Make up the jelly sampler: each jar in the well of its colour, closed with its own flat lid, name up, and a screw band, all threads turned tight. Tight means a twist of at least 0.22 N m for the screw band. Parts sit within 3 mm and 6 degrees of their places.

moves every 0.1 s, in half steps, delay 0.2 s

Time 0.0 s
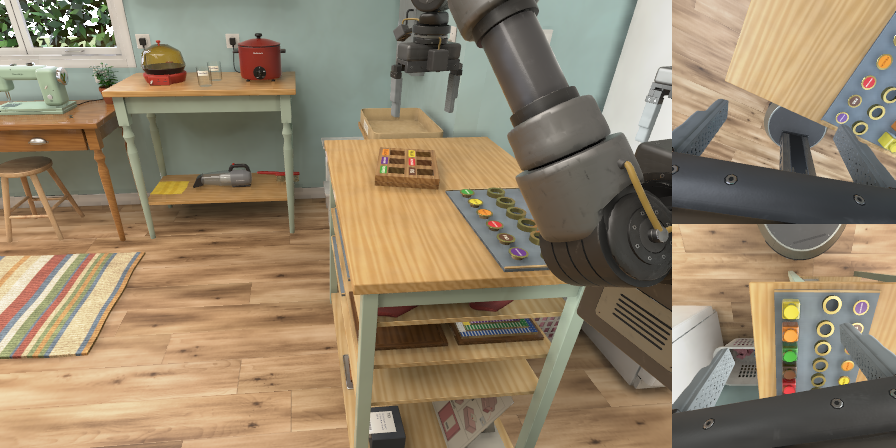C528 R658558450500600500405500469110e721492458 L542550464500600500595500532110e536483400

hold
B500500502
B500500508
B500500516
B500500525
L496500497 B500500533
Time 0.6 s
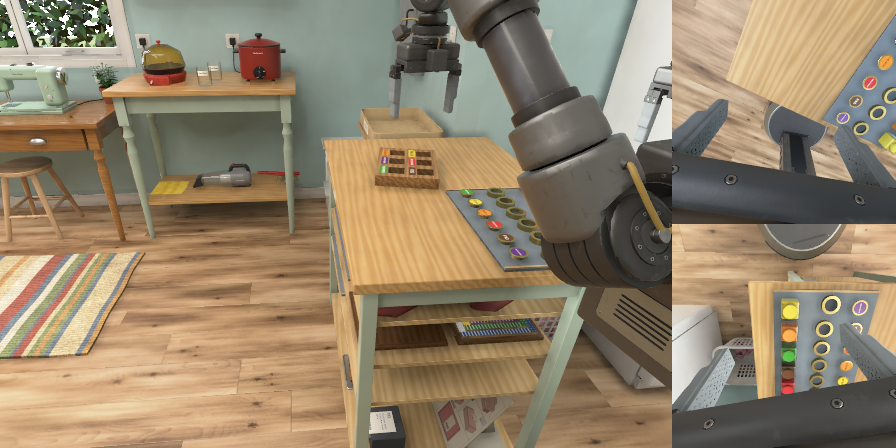C528 R657558451500600500406500467110e720492458 L541550463500600500594500533110e536483399

R497500499 B500500541
B500500548
B500500555
L499500498 B500500561
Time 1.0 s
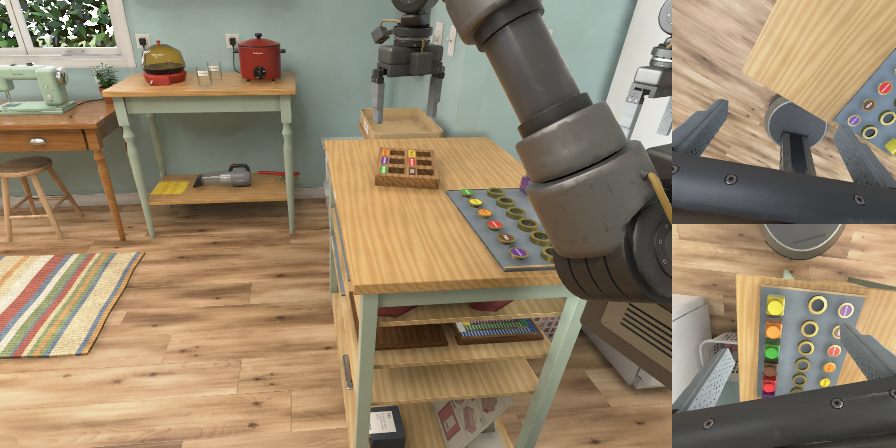C528 R647558452500600500409500458110e711492465 L530550452500600500591500542110e532483389

R497498499 B500500566
B500500571
L499500498 B500500575
B500500579
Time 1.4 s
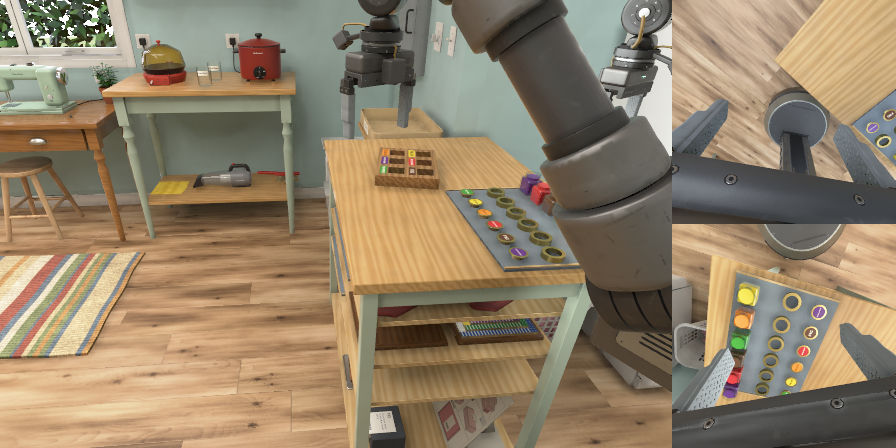C528 R629558451500600500419500442110e690492476 L514551430500600500581500558110e528483370

B500500581
B500500585
L499498498 B500500586
B500500586
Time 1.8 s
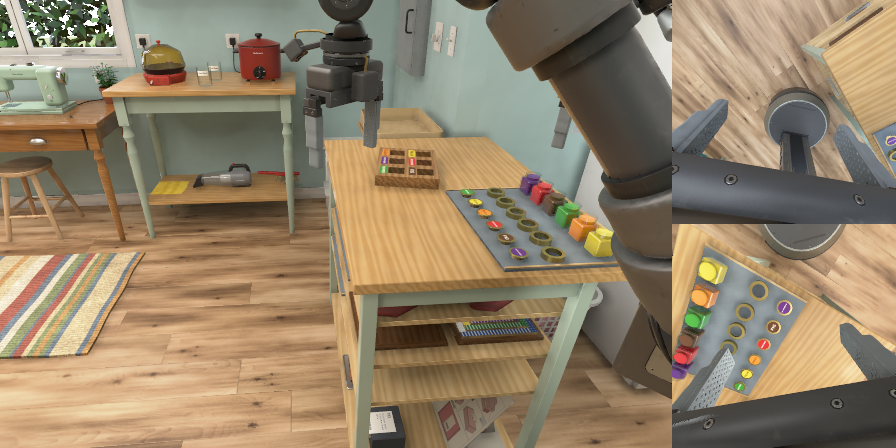C528 R607558446500600500434500425110e661492484 L500551398500600500566500575110e527483344

B500500586
L502500499 B500500585
B500500583
B500500580
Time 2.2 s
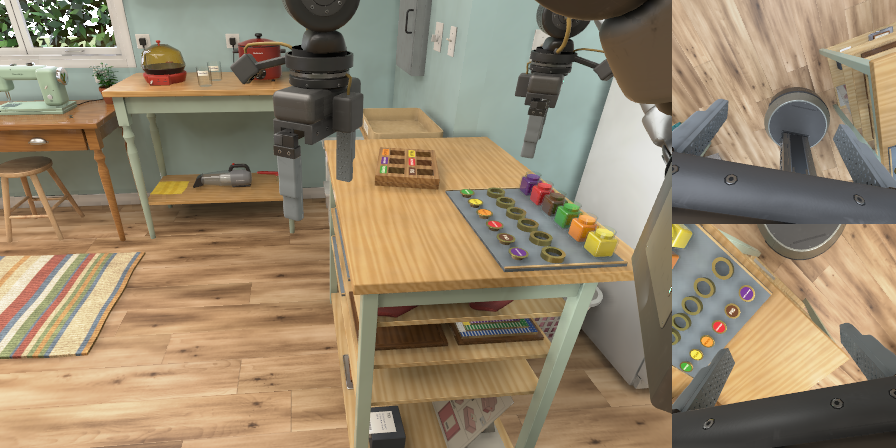C528 R585558435500600500455500411110e628492485 L494550362500600500545500589110e534483316

B500500576
B500500572
B500500565
L502498504 B500500561
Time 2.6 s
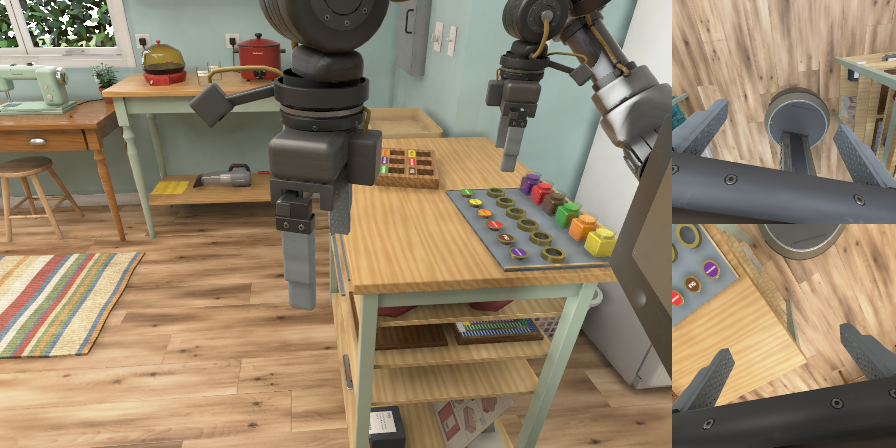C528 R568558420500600500477500403110e598492479 L496551328500600500523500597110e546483292

B500500554
B500500548
B500500541
R501500502 B500500534
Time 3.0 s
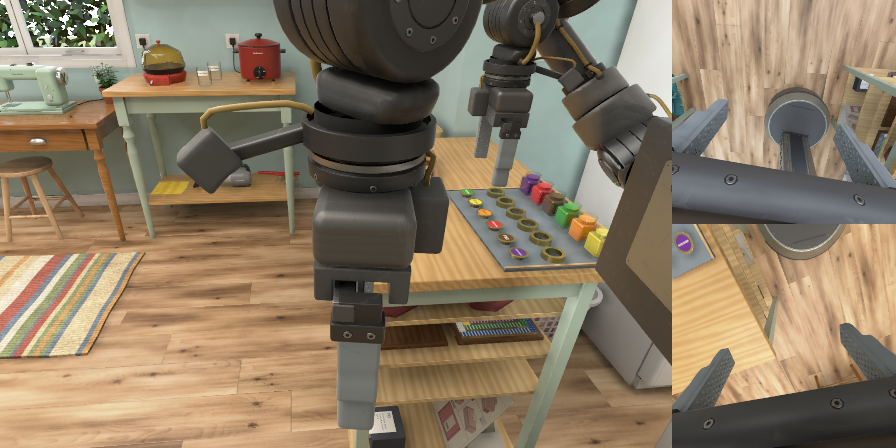C528 R558558407500600500494500400110e576492469 L503550304500600500506500600110e559483276

L499500503 B500500525
B500500517
R502500504 B500500508
B502500502
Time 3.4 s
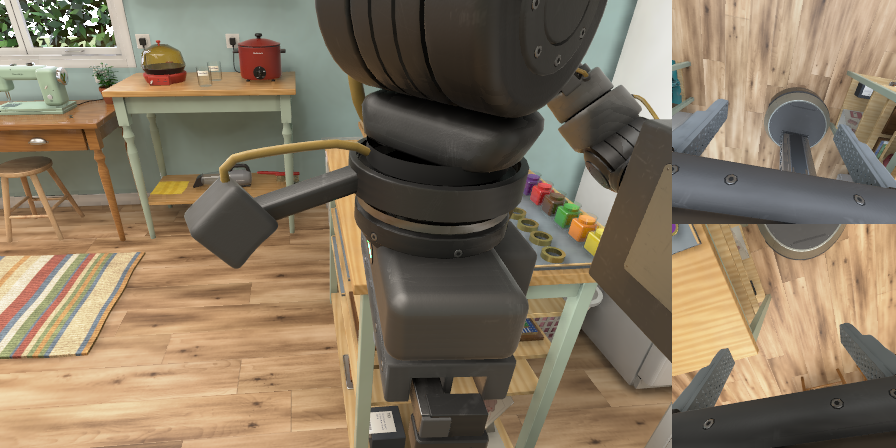C528 R554558399500600500503500400110e565492462 L508550291500600500497500600110e568483268

B508500499
B517500499
L496502500 B526500500
B535500500
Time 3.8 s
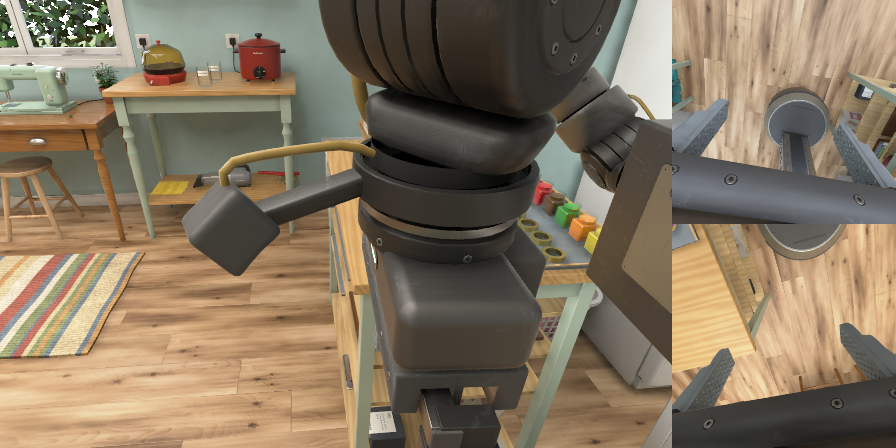C528 R552558399499600500504500400110e562492461 L507550291500600500496500600110e568483267

B542500499
L496502500 B549500499
B554500499
B560500500
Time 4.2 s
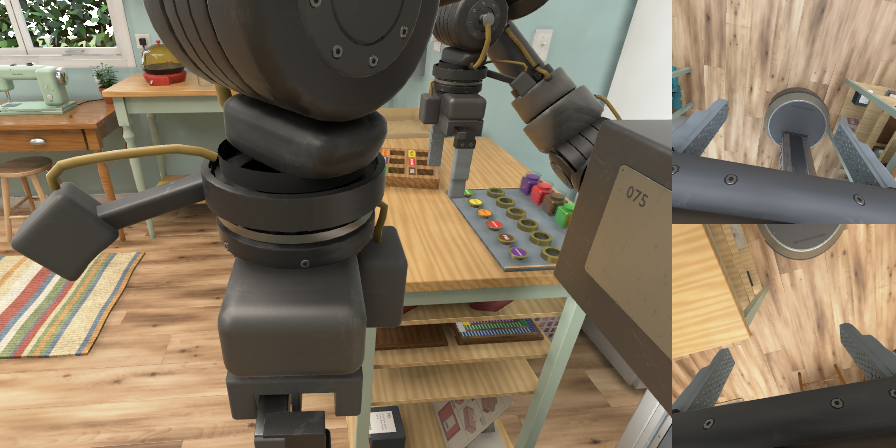C528 R536558398500600500504500400110e549492461 L491550290500600500496500600110e554483267

B565500500
B568500499
B571500499
B573500499
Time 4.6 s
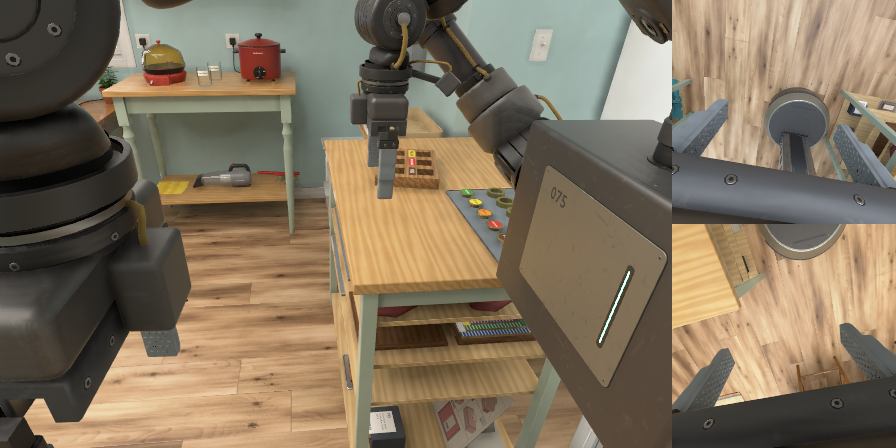C528 R511558397500600500504500400110e524492460 L465550289500600500496500600110e529483266

B573500500
B572500499
B570500499
B568500499
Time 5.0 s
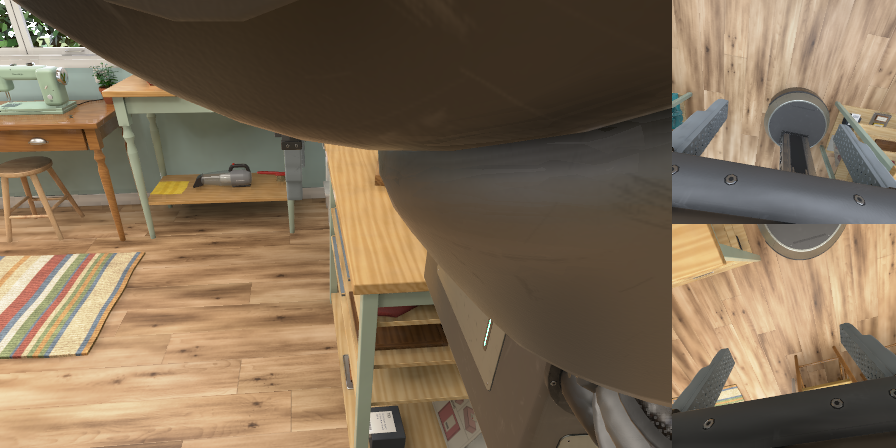C528 R480558396500600500504500400110e494492459 L434551288500600500496500600110e498483265

B563500500
B558500500
B552500500
B545500499
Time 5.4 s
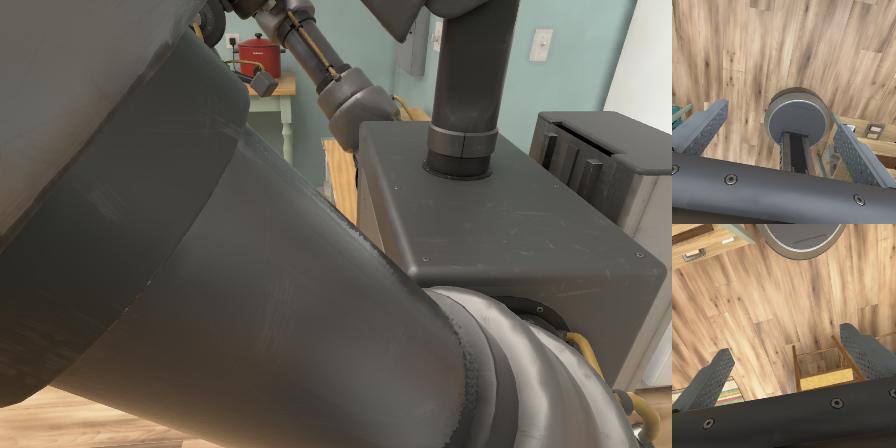C528 R452558395500600500504500400110e465492458 L406551287500600500496500600110e469483264

B539500499
B530500500
B523500500
B513500500
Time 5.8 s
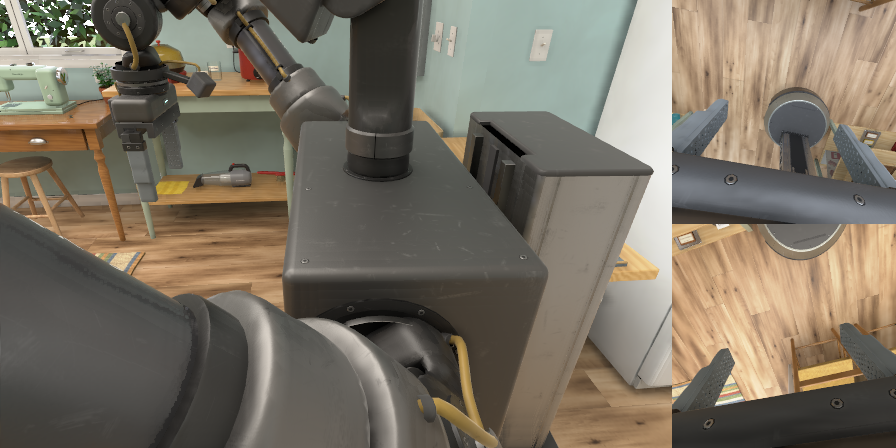C528 R433558395500600500504500400110e446492457 L388551287500600500496500600110e450483263

hold
hold
hold
hold
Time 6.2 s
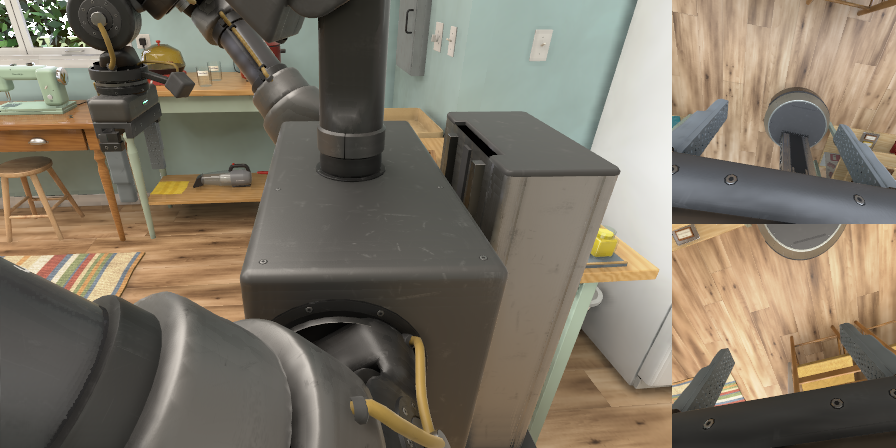C528 R428558394500600500503500400110e439492457 L383551287500600500496500600110e443483263

hold
hold
hold
hold
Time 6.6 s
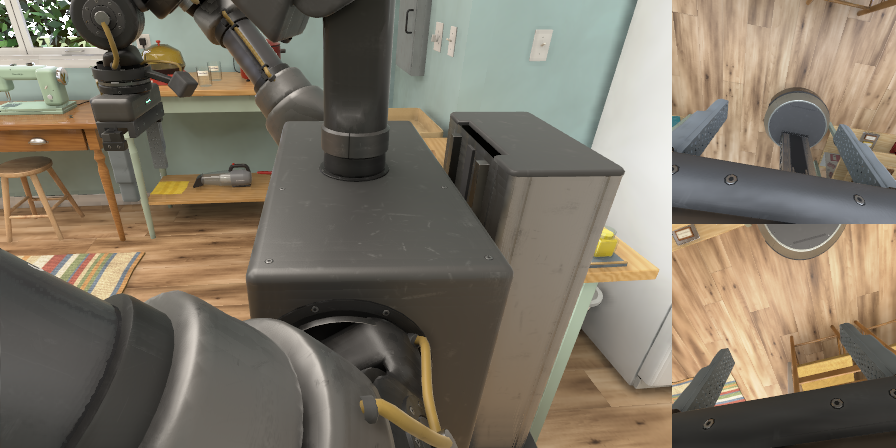C528 R429558394500600500504500400110e440492457 L383551287500600500496500600110e443483263

hold
B502500496
B506500490
B510500483
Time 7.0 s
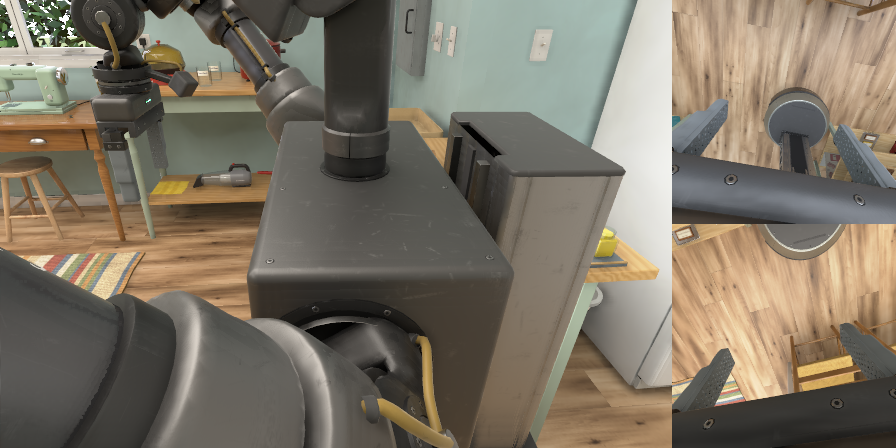C528 R429558394500600500504500400110e439492457 L383550287500600500496500600110e443483263

B514500476
B518499469
L499500503 B522499462
R499500503 L497500504 B525499458
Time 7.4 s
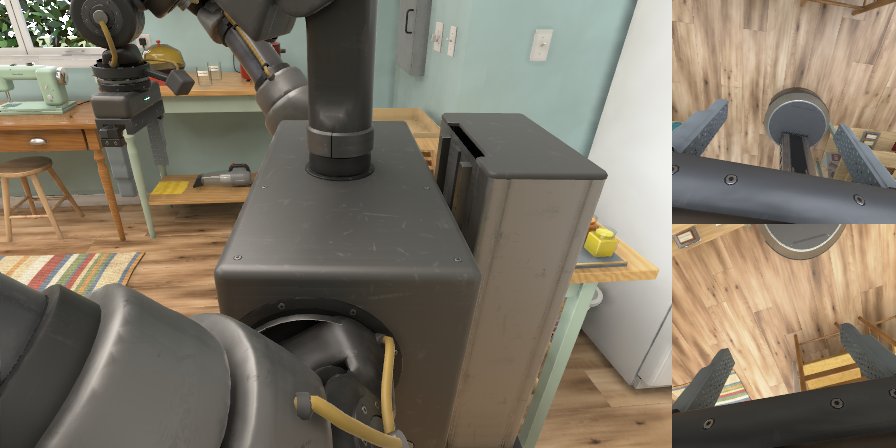C528 R427558399500600500498500400110e440492460 L375550294500600500502500600110e436483266

B529499452
B533498445
L497502504 B535498440
B538498436
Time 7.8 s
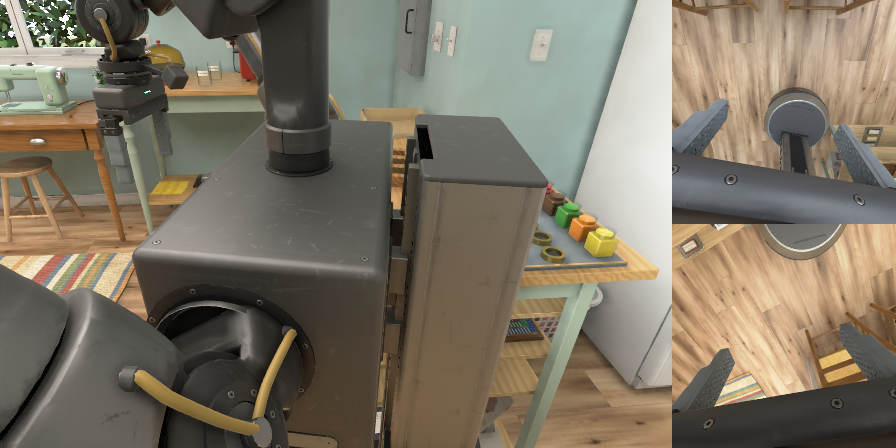C528 R424558409500600500487500401110e444492469 L361550310500600500513500599110e415483277

B540498433
R503500501 B543497427
B545497424
B548496420
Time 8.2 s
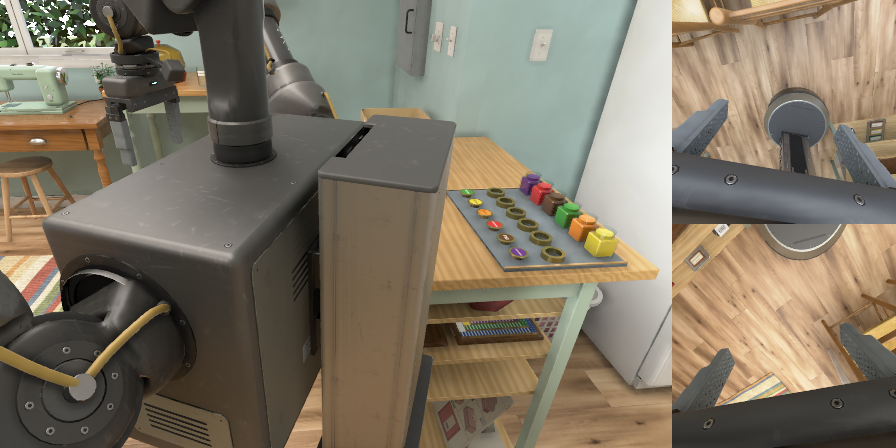C528 R420558428500600500466500406110e452492481 L337550345500600500534500594110e387483298

L500500504 B548496419
B549496417
B550496417
B552496414
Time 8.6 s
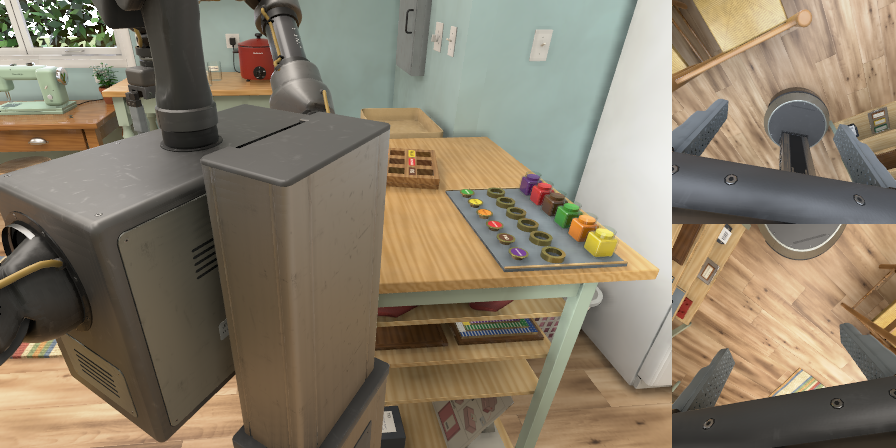C528 R421558450500600500445500417110e465492494 L321551390500600500555500583110e359483331

B551495414
B551495414
B550495416
B550496418
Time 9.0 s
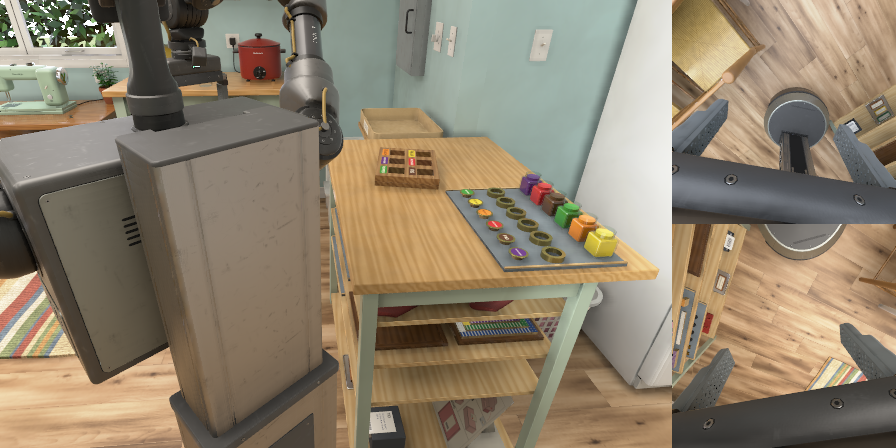C528 R428558473500600500425500434110e481492504 L316551440500600500575500566110e338483373

B549496420
B548496421
B546496422
B544496425
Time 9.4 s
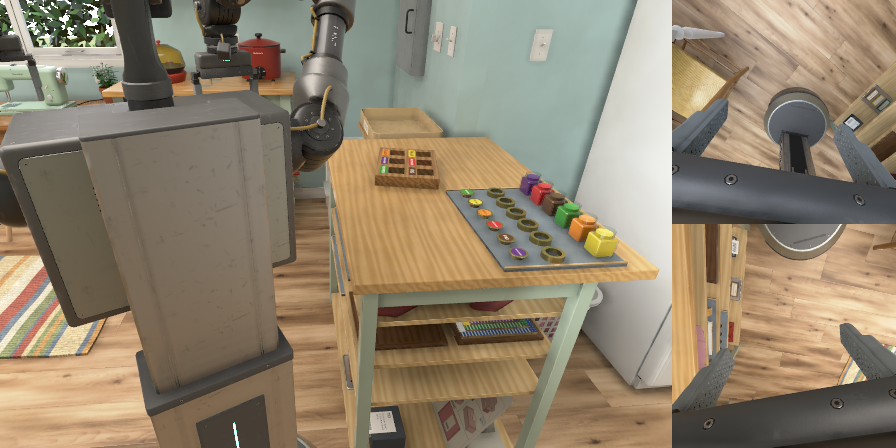C528 R440558492500600500411500454110e499492510 L323551488500600500589500546110e328483418

B542496431
B540496434
B537497440
B534497445
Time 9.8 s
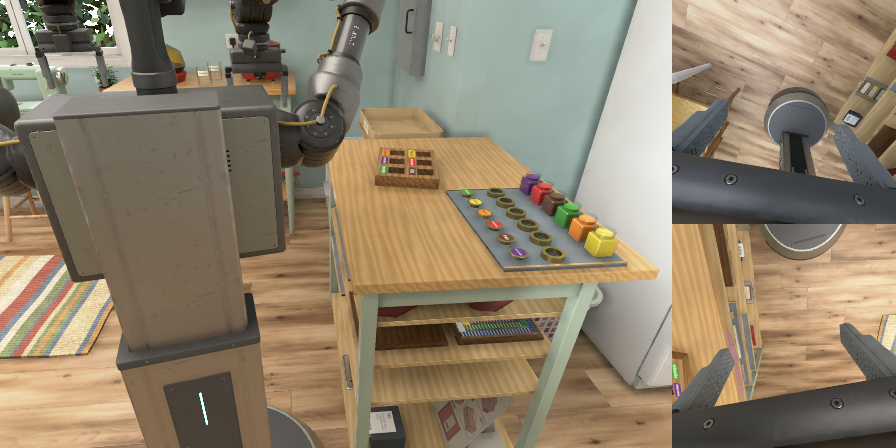C528 R455558507500600500403500475110e516492510 L340551529500600500597500525110e329483460

B531498450
B527498457
L498498496 B524498464
B520498470
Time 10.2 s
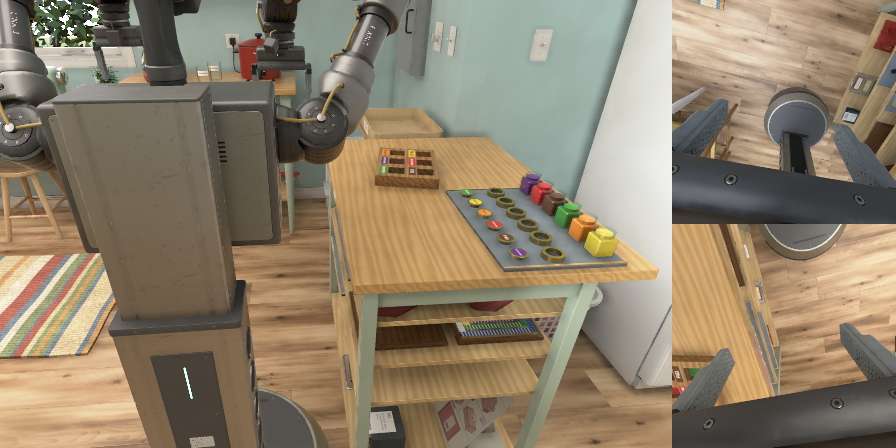C528 R467558516500600500400500491110e529492508 L358551556500600500600500509110e336483492

R497498499 B516499476
B512499482
R497500499 L498498496 B508499488
L497498495 B504499492
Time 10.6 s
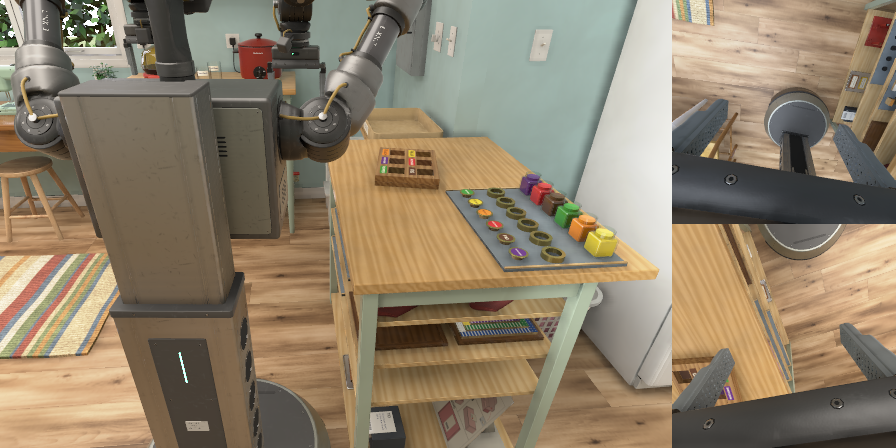C528 R475558520500600500400500501110e536492507 L369551570500600500600500499110e343483510

hold
hold
hold
hold
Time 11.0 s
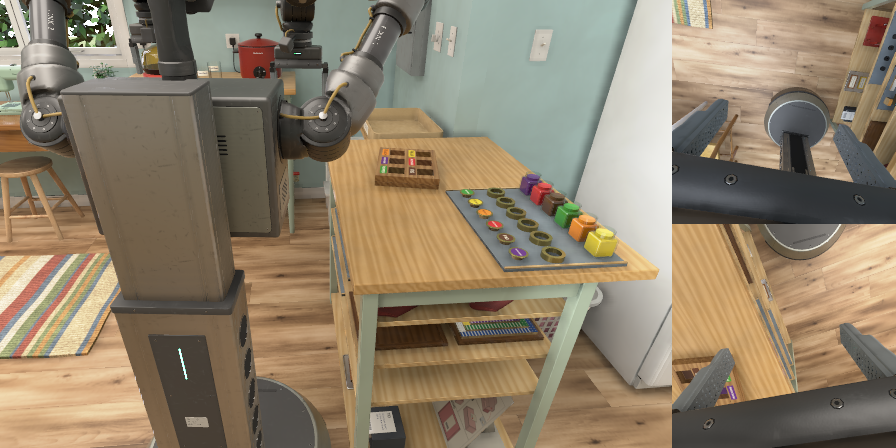C528 R476558521500600500400500502110e538492507 L371551572500600500600500498110e344483514

hold
hold
hold
hold
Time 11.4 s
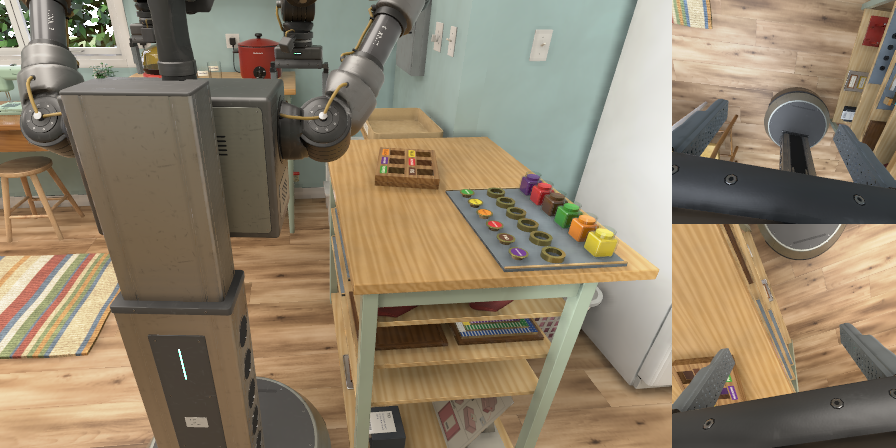C528 R476558521500600500400500502110e538492506 L372550572500600500600500498110e344483514

B504500501
B516500505
B532500512
B545501522
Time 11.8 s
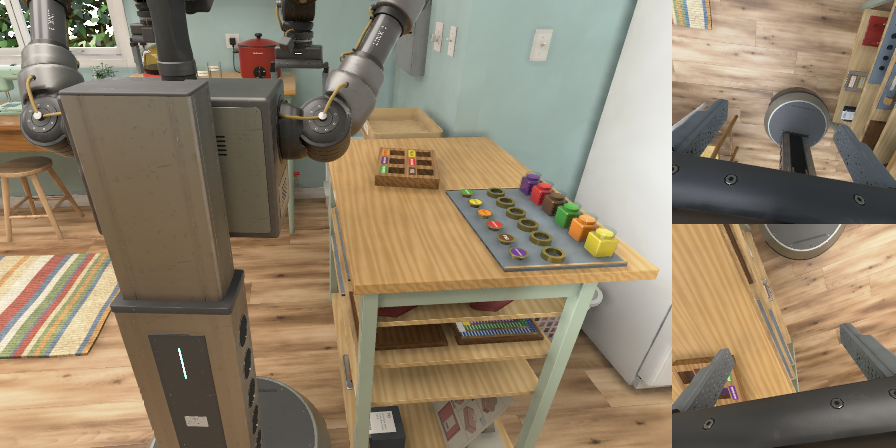C528 R476558521500600500400500503110e538492507 L372550573500600500600500497110e344483515

B554502528
L493506508 B556503528
B550503524
B539502518
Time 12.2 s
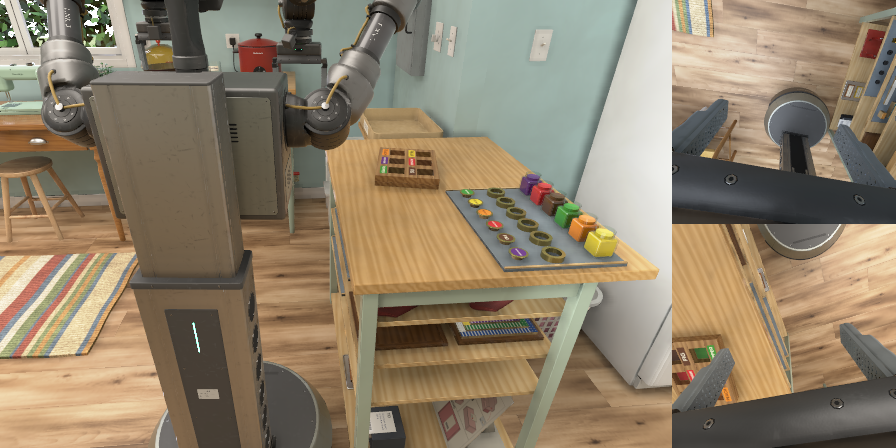C528 R474558543500600500400500499110e537492527 L368551592500600500600500501110e343483529

L504494491 B524502511
hold
hold
hold
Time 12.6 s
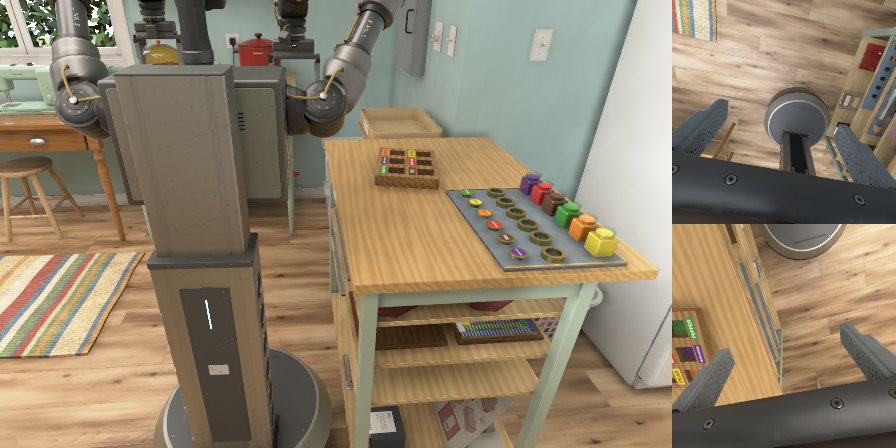C528 R469559560500600500400500494110e532492549 L361551604500600499600500506110e339483542

L500498496
hold
hold
hold
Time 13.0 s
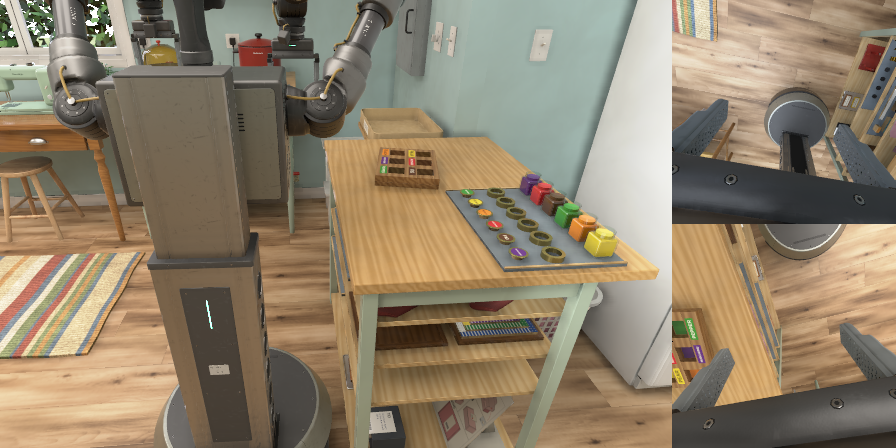C528 R469558558500600500400500494110e532492550 L361550602500600500600500506110e338483542

hold
B500500500
hold
R498502501496500502500
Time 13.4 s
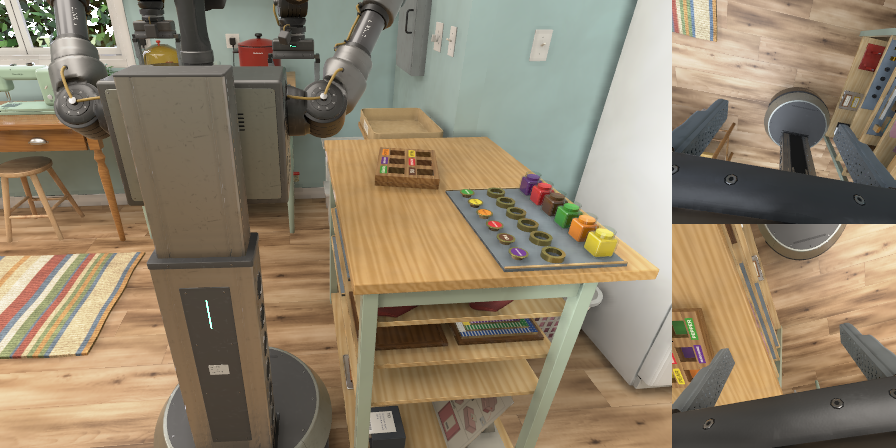C528 R470558558500600500400500495110e532492549 L361550602500600500600500505110e338483542

R494502501494502505500
R490504498491504509500
R487504497488504512500
R486504498486504516500
